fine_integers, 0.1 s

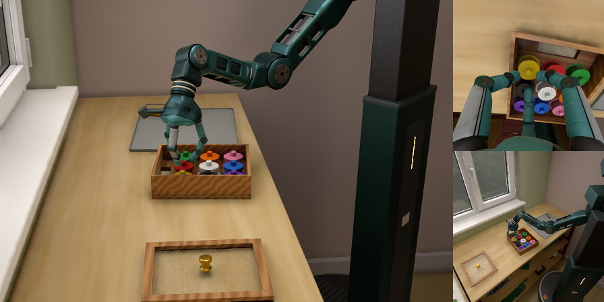R 172 572 98, 0 0 -100, 35 -94 0, 33, tips 0 -26 153, 21 12 153, -21 12 153. Base. Camera -879 1620 710, 61 -70 -37, -76 -65 0
17211,57236,9838,-30875,-5617,-82,3267,0,-2562,15296,2090,1207,15281,-2092,1208,15266,0,0,0

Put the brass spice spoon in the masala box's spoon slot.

17201,57232,10246,-30897,-5619,-73,6406,0,-4224,15294,3659,2118,15283,-3661,2119,15267,-31,-1,0
